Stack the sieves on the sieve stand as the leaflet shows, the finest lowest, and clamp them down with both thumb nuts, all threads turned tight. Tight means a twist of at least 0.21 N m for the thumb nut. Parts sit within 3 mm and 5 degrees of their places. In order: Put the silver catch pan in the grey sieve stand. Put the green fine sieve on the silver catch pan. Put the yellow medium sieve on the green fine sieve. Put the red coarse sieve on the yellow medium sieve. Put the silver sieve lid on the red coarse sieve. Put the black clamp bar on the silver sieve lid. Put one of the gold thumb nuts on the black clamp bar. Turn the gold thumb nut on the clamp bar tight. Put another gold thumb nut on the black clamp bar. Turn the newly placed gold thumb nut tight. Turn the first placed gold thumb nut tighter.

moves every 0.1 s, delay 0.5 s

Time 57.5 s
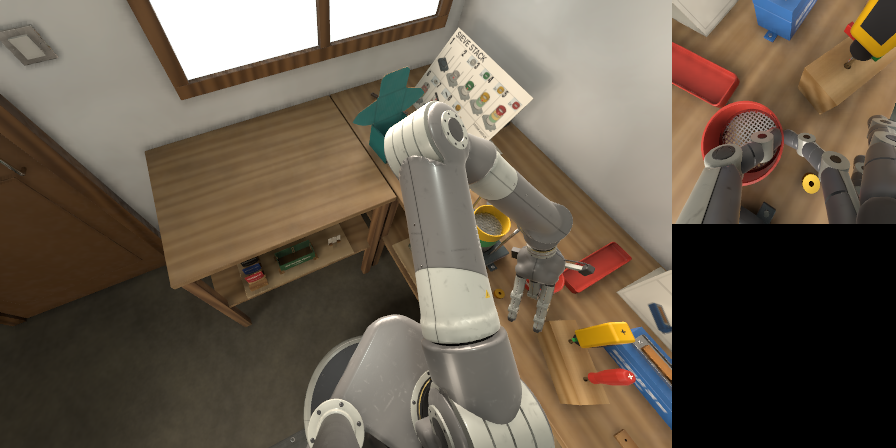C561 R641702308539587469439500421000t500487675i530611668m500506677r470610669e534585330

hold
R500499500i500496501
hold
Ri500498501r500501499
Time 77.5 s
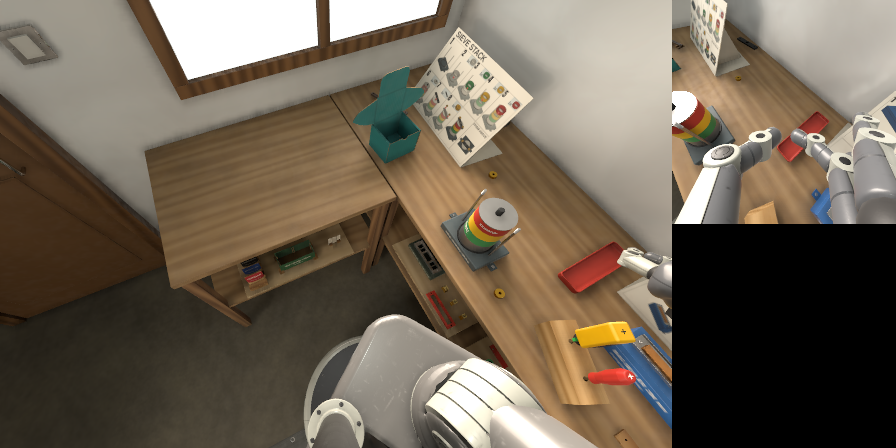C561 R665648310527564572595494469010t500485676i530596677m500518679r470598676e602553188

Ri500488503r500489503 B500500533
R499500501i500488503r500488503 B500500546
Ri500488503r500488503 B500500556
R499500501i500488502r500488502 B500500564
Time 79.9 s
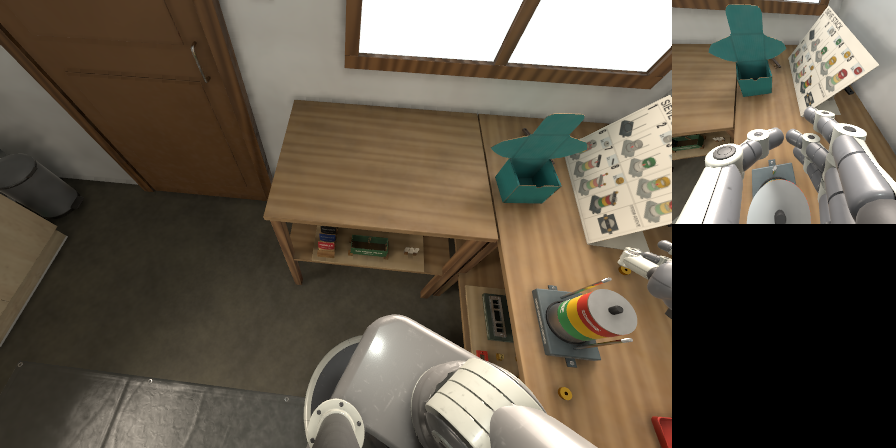C561 R665648310528564572595494469001t500488674i530535689m500513678r470525686e601553186

R499499500t500498501i500497499r500498498 B530499486
R499499499t500497503i500497499r500498498 B516500493
Rt500496504i500497499r500498498
Ri500497499r500497498
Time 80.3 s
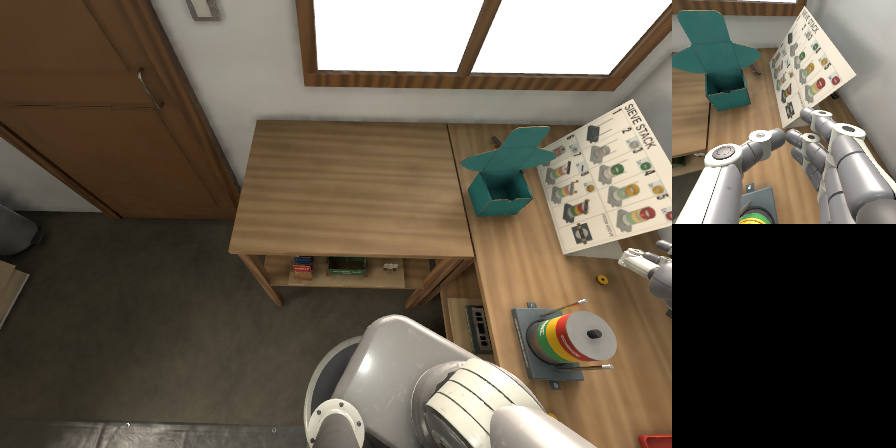C561 R665648310527564572595494469000t500490672i530530687m500513678r470522685e600553185

Rt500498501i500497499r500496498
Ri500497499r500496498
Ri500498499r500496498
Ri500498499r500497498
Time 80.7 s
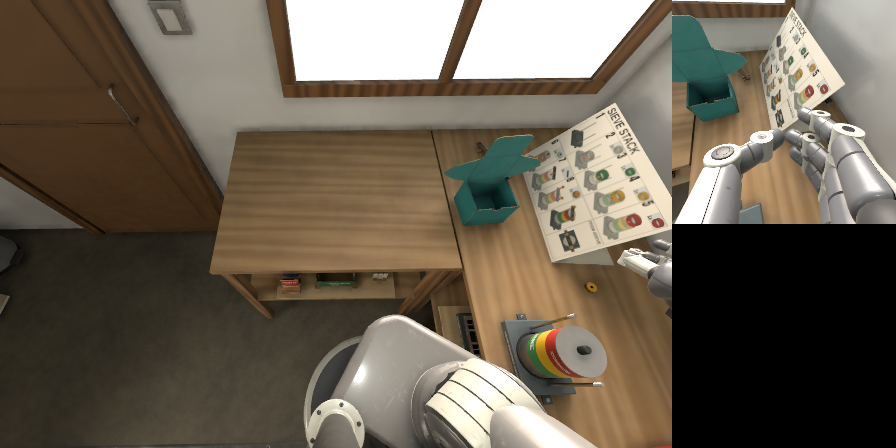C561 R665648310527564572595494469001t500488674i530526686m500513678r470519682e601553187

Ri500498499
Ri500498498
Ri500498498
Ri500498498
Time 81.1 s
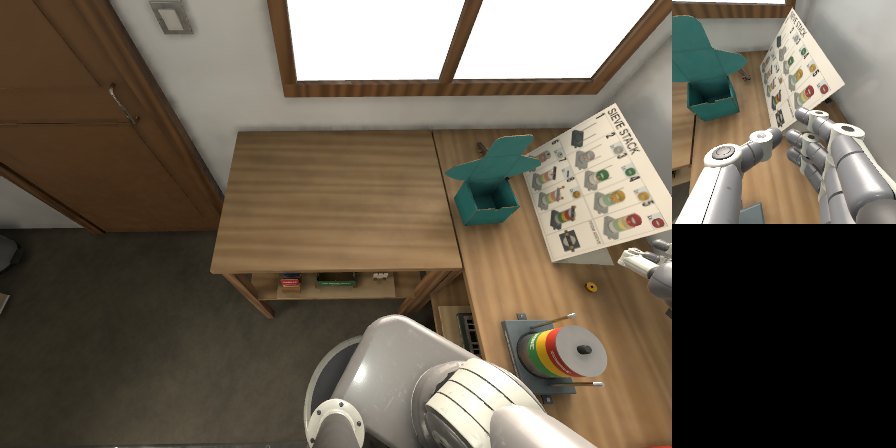C561 R665648310527564572595494469004t500486676i530523685m500513678r470515680e602553188

R504504501i500497498
R512510502i500496498
R521518504i500496498
R528524505500500499500i500496498
R532528506i500497498
R533529506500500498500
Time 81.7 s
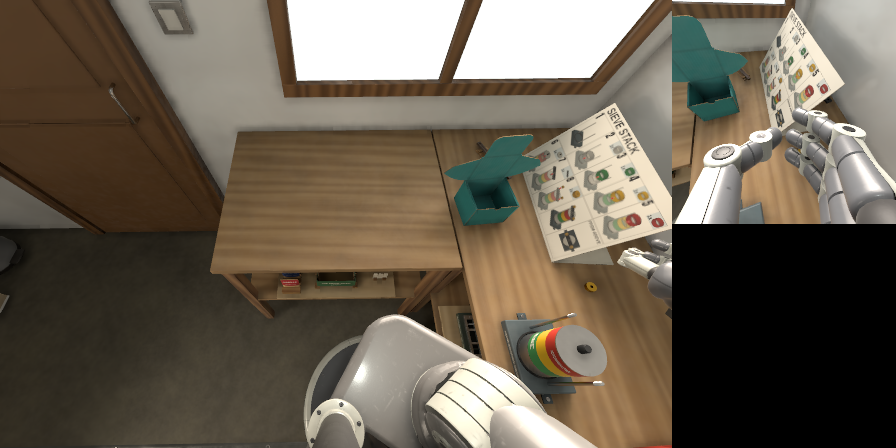C561 R665647310528564572595494469004t500485676i530519682m500513678r470513678e602553188

R534530507501500497500
R534530508501501496500
R534529510501501494500
R534527513501500493500
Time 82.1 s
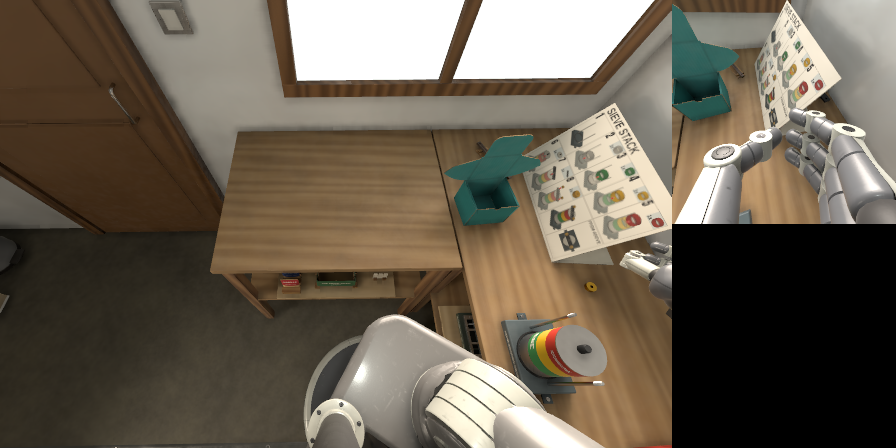C561 R674655312527564572595493470004t500485676i530514680m500513678r470513678e610560190

R534527514502500492500
R534527515502501492500
R534526516502501493500
R534526517501501494500
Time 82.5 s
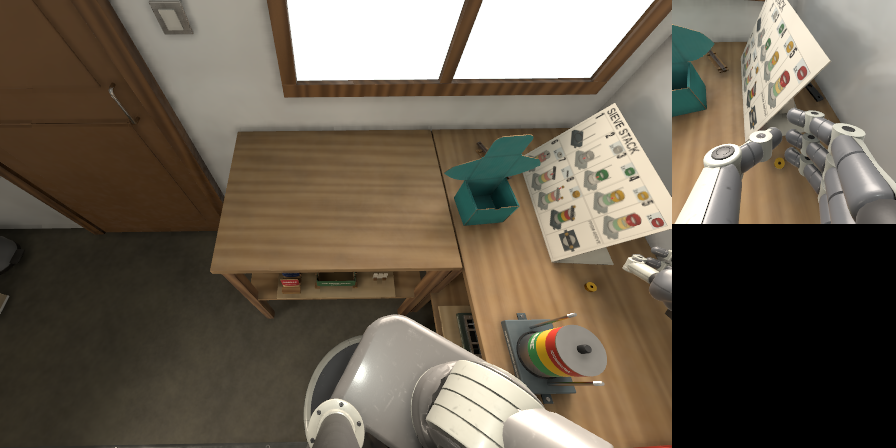C561 R689668315529562573595491470004t500485676i530513678m500513678r470513678e623574194

R535526517501501494500
R535525517502500494500
R533523517502500494500
R530521516501501495500
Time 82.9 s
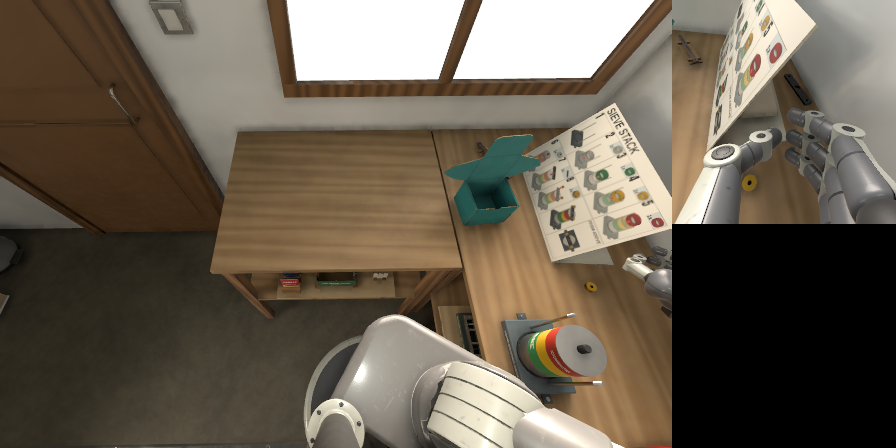C561 R704681321535556575594482470004t500485676i530513678m500513678r470513678e633591199

R525516516501501496500
R518510517
R514504523
R515501533
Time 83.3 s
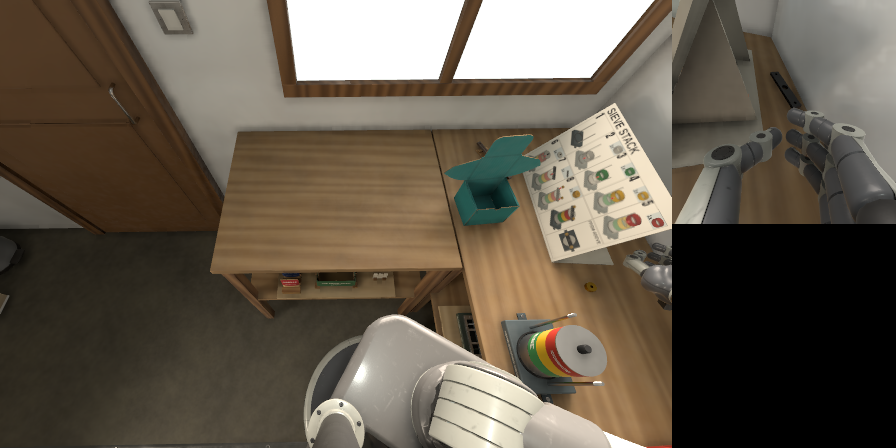C561 R719692329539552576592475470004t500485676i530513678m500513678r470513678e640612206

R515501540e506511543
R514502542e503513545
R512501536
R508500528
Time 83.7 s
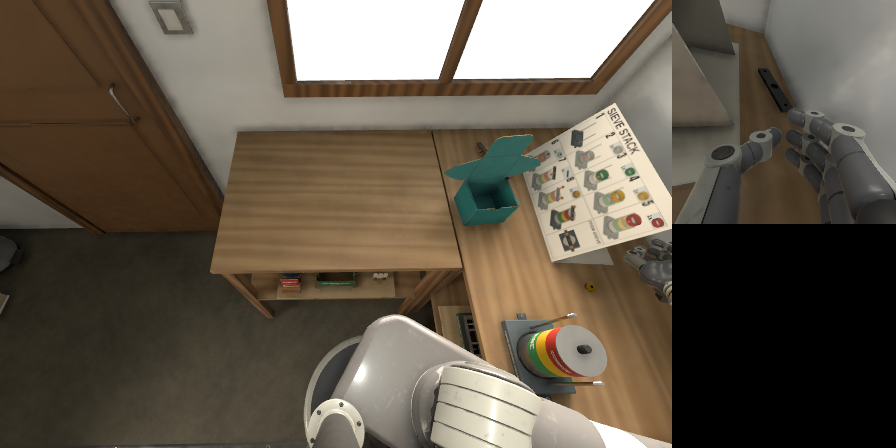C561 R730700335541549577591471470004t500485676i530513678m500513678r470513678e642628215

R506499517
R503499508
R502499504
R501499503
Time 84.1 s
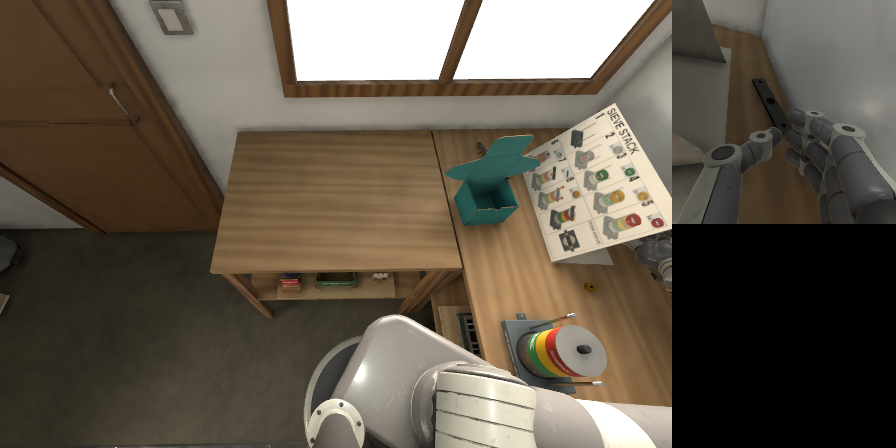C561 R736702353542549577591471469004t500485676i530513678m500513678r470513678e644634232

R500500503
R501500503
hold
R500500501
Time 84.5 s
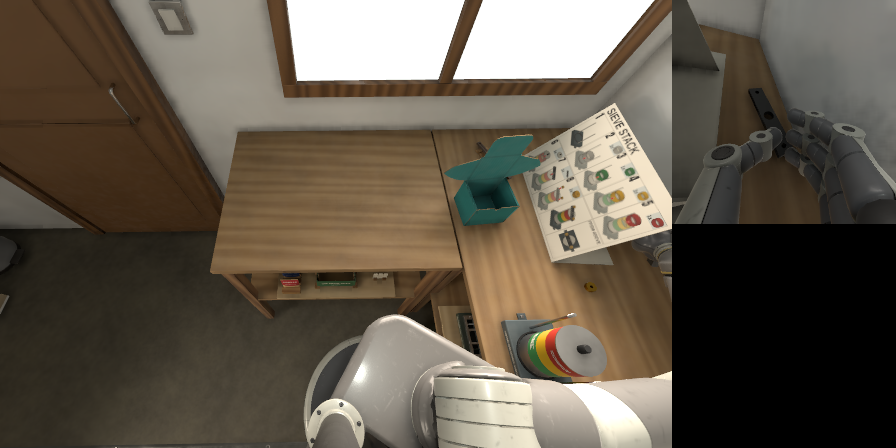C561 R739702361542549577590471469004t500485676i530513678m500513678r470513678e643636242

hold
hold
R501501505
R502503510
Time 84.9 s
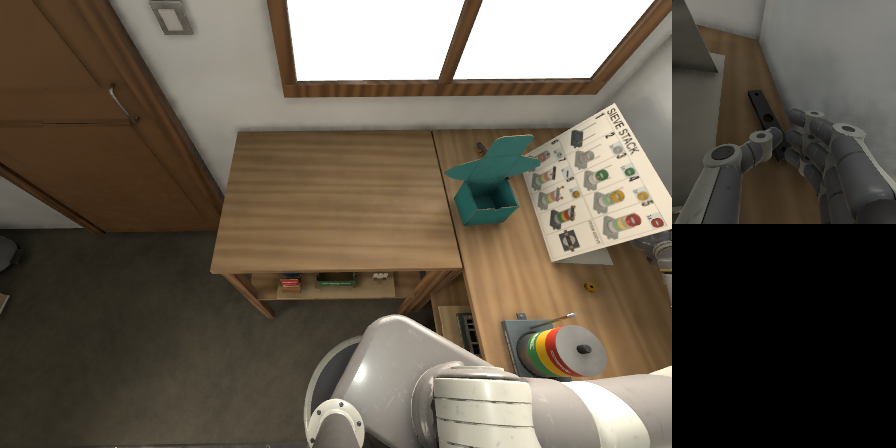C561 R740702363542549577590470469004t500485676i530513678m500513678r470513678e643637244

R502506511
R502508507
R501507504
R501505502
R499505501
